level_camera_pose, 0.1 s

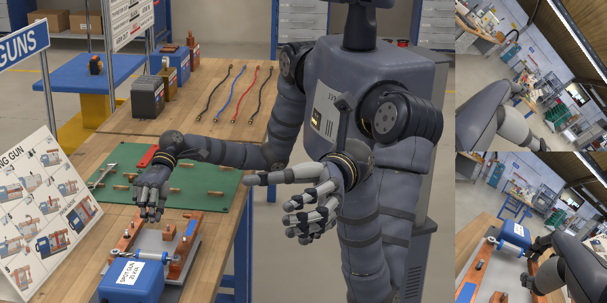R -189 766 1311, -8 88 -46, -34 -46 -82, 29, tips 16 27 123, 24 70 125, 6 71 125, -10 40 65, -21 39 59. L 52 371 691, -92 -4 -40, -40 11 91, 96, tips 15 12 123, 21 -106 124, 4 -106 125, -13 -107 122, -28 -104 102. Base. Camera 872, 0 41 91, 100 1 0
R453691578492588454466454418029t500500500i500500500m500500500r500500500l500500500 L513593423408496460460511591096t500500500i500500500m500500500r500500500l500500500 B500500500

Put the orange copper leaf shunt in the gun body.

R453692591488590458457458420036t500495500i500502500m500502500r500501500
